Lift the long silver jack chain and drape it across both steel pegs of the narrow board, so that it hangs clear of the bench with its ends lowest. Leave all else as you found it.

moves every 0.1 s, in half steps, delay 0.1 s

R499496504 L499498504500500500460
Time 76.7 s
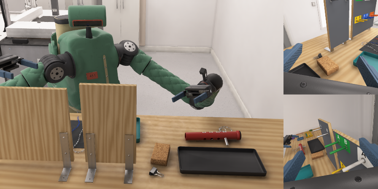C526 R395603501591507459459495409110e271692564 L543646531429507430435532569110e589716672

L490500503502498500460
L475504503504498499460
L451510503511496495500
L429516504517492494460
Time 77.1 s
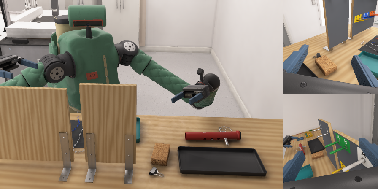C526 R395602502591507459459495409110e271692564 L537648531431511429434530569070e590714672

L415522504519490495461
L409524503519492495500
L405524503521492495500
L406524505521490493500
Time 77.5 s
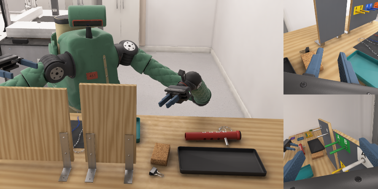C526 R395602502591507459459495409110e271692564 L517653531436525427430522568031e592708670

L402526507521490493500
L404524505521490493500
L404524505523490493500
L406526505521490493500
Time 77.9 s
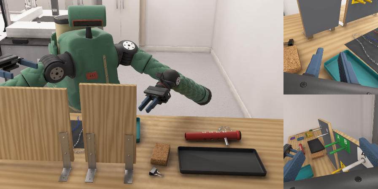C526 R395602501591507459459495409110e271691564 L496660532444540428426515566031e590702659

L406528505521490493500
L406530507521490493500
R501496504 L406532507523490495500
L408534507521492495500
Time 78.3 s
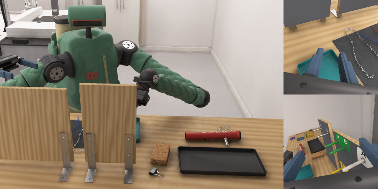C526 R395603501591507459459495409110e271691564 L475667532452554431421508561031e583699643

L412542506521492493500
L418548507521490493500
L430552506519490495500
L449554507517492494500
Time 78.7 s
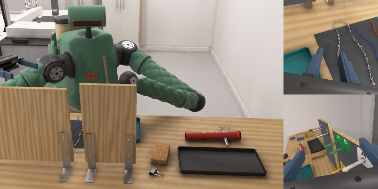C526 R395603501591507459459495409110e271691564 L457678533459566437417502556031e573698629

L467546505513494496500
R501496504 L483530504508498497500
L494518503504498499500
hold
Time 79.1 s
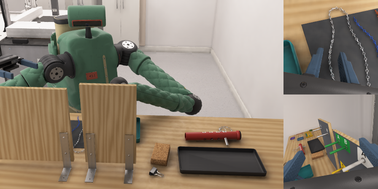C526 R395602502591507459459495409110e271691564 L452686533462572441416500554031e570700626

L499498504
hold
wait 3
L501494504
hold
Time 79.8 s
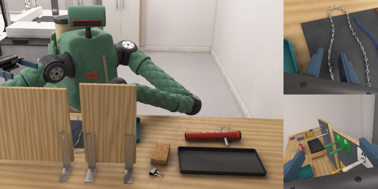C526 R395603501591507459459495409110e271691564 L452686533463572441416500554031e570700626

hold
hold
L502500502
L499504504
L499506504
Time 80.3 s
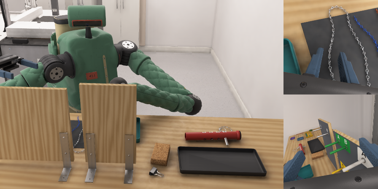C526 R395603501591507459459495409110e271691564 L452686533463572441416500554031e570700626

L497508504
L497508504
L499508504
L500508502
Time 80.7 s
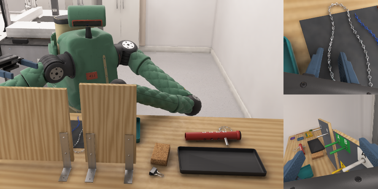C526 R395603502591507459459495409110e271691564 L452689534463572441416500554031e569701627

L500508502
L500498502
hold
hold
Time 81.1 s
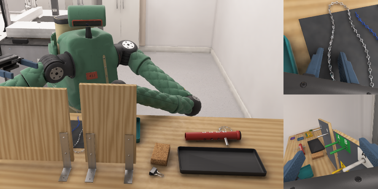C526 R395603502591507459459495409110e271691564 L452689534463572441416500554031e569702627

hold
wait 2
L500498502500500500469
hold
hold
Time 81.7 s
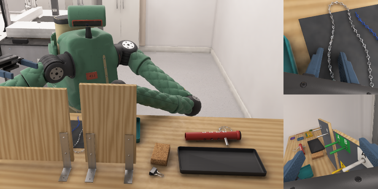C526 R395602502591507459459495409110e271691564 L452689534463572441416500554017e569702627

hold
hold
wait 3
L500480500500498500500
L501458494500496500500
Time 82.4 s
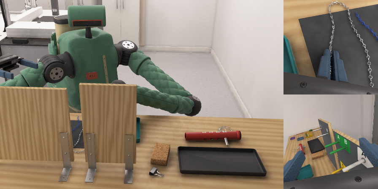C526 R395603502591507459459495409110e271691564 L452689534463572441416500554004e569701626

L499430482498492500500
L494410471498490500500
L493402461498488500500
L494400453496488501500
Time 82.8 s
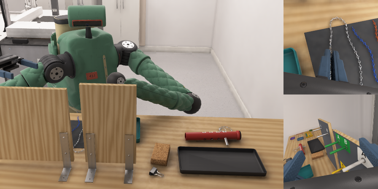C526 R395602501591507459459495409110e271691564 L451673528466571439412500548004e565689617

L495400449496486501500
L495396449496486501500
L495400451496488499500
L495398451496488501500
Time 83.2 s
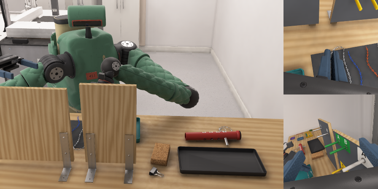C526 R395603501591507459459495409110e271691564 L450652516472570434408501539004e558674607

L494400453498486502500
L496396453496486499500
L498394455496486499500
L500394460496486501500
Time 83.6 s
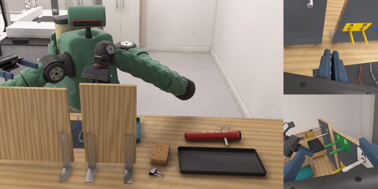C526 R395603501591507459459495409110e271691564 L449630505479569431405501530004e551656599

L499394464496488501500
L501390464496488501500
L500392468496486499500e449426477
L500390470496486499500
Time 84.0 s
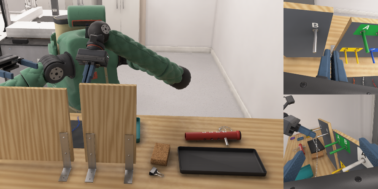C526 R395602501591507459459495409110e271691564 L449608496485567428402500521004e542639595

L501394476496488501500
L503394478496488501500
L504402484496488501500
L504408488498488500500
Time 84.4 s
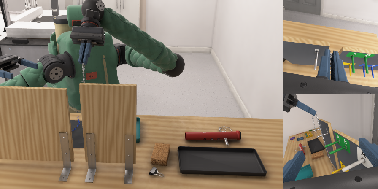C526 R395603501591507459459495409110e271691564 L449585490491566425401500512004e533621594

L505420491498490500500
L503430492498492500500e458458496
L503442496498494502500
L502452498498494502500
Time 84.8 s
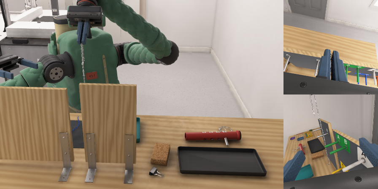C526 R395603502591507459459495409110e271691564 L449569488496565424400500505004e526610594

L504464501498496500500
L502478502
L501488504498500500500
hold
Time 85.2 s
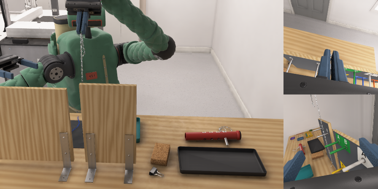C526 R395602502591507459459495409110e271691564 L450563487498565424400500502004e524606595

hold
hold
hold
L499496504
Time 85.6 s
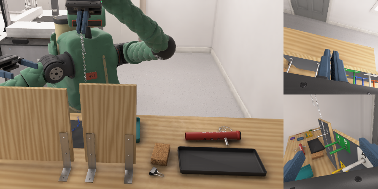C526 R395603501591507459459495409110e271691564 L450563487498564424400500502004e525606595

L499496504
L499496506
hold
hold
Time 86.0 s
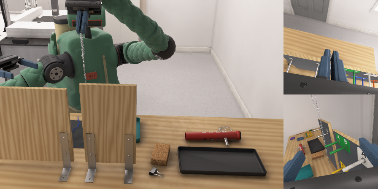C526 R395603501591507459459495409110e271691564 L450563487498564424400500502004e524606595

hold
hold
hold
hold
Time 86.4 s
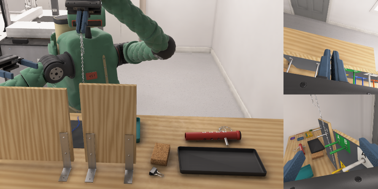C526 R395603501591507459459495409110e271691564 L450563487498564424400500502004e524606595

hold
hold
hold
hold
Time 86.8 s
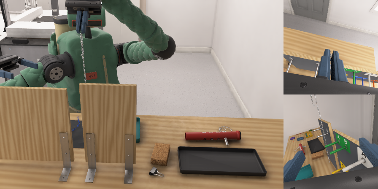C526 R395603501591507459459495409110e271691564 L450563487498564424400500502004e524606595

hold
hold
hold
hold
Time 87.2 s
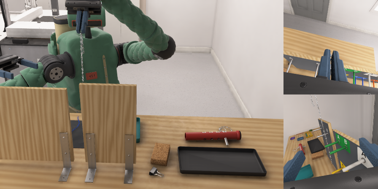C526 R395603501591507459459495409110e271691564 L450563487498564424400500502004e524606595

hold
hold
hold
hold
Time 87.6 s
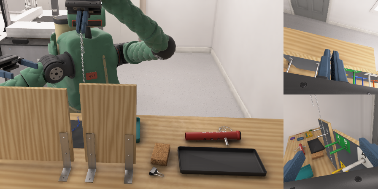C526 R395603501591507459459495409110e271691564 L450563487498564424400500502004e524606595

hold
hold
hold
hold
